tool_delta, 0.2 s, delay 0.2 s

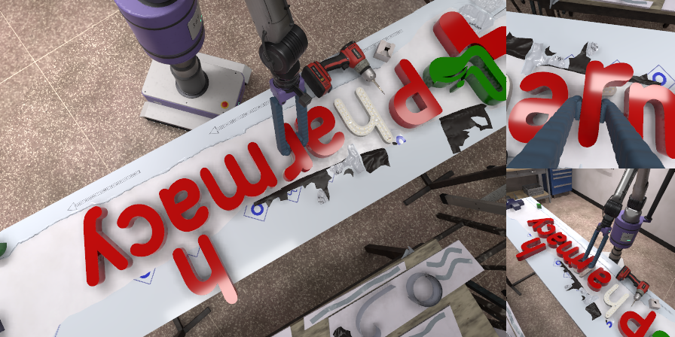R 135 1093 282, 16 94 -29, -87 -1 -49, 37. Camera 2131, 0 98 18, 100 0 0

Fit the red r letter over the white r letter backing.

R491498506500500500463
